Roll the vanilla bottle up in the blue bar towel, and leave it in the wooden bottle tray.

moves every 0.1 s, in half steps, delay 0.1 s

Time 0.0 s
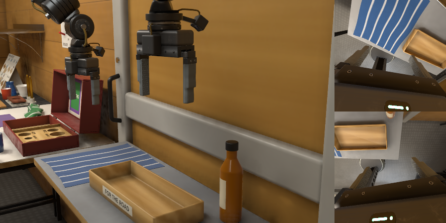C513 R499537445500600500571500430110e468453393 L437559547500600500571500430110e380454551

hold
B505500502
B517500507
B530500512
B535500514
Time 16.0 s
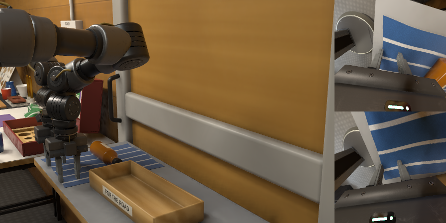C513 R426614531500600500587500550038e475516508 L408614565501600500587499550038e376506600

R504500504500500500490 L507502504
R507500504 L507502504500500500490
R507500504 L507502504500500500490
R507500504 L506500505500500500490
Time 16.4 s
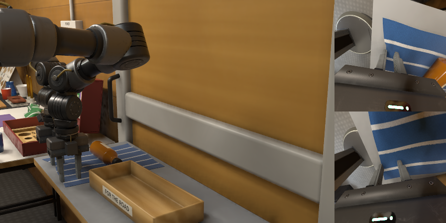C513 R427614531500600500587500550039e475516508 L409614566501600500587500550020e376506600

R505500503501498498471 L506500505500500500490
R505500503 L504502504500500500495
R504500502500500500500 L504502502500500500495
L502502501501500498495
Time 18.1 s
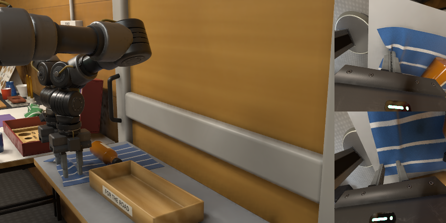C513 R429611532500600501587500550038e476513507 L410614566501600500587499550002e376506600

R516508508
R513520506
R505522503
R499516502
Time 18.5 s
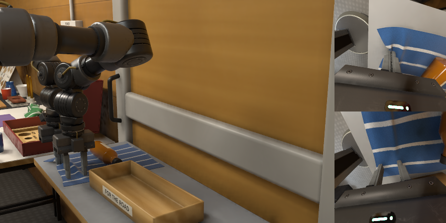C513 R431612533500600500587500550038e477514506 L410614566501600500587499550002e376506600

hold
hold
hold
R502502501500500500490
R505502503500500500490
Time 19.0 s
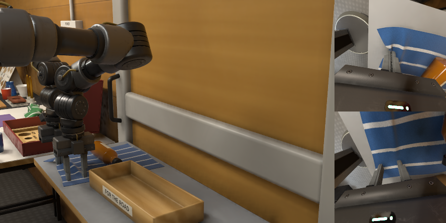C513 R431614534500600500587500550038e477515506 L410614566501600500587499550002e376506600

R507500504500500500490
R507500504500500500490
R507502504501500498490
R507502504501500498491
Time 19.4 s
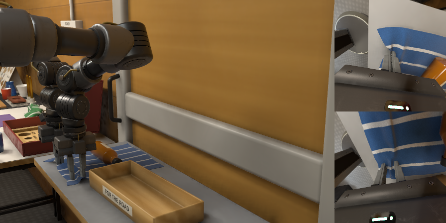C513 R432614534500600500587500550022e477515506 L410614566501600500587499550002e376506600

R507500504500500500491
R507502504500500500495
hold
hold
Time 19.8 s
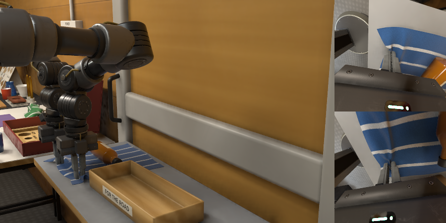C513 R433614535500600500587500550008e478515505 L410614566501600500587499550002e376506600

hold
hold
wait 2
R505474503 L509472504
R510446507 L517444511
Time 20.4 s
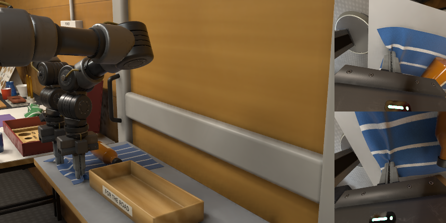C513 R434614535500600501587499550002e478515505 L410614566501600500587499550002e376506600

R519428512e509436495 L530420517
R526428515 L535418520
R544436524 L553422528
R559448534 L566432537
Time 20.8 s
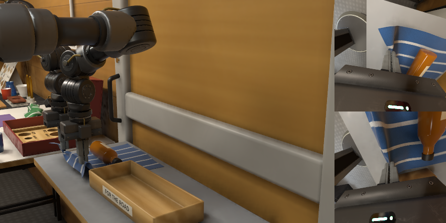C513 R436603537501600501586499550002e480504504 L415602569501600500586499550002e375495600

R571460542 L581444544
R576472544 L586460547
R576492544 L586484547
R573508543 L582508545499500497500
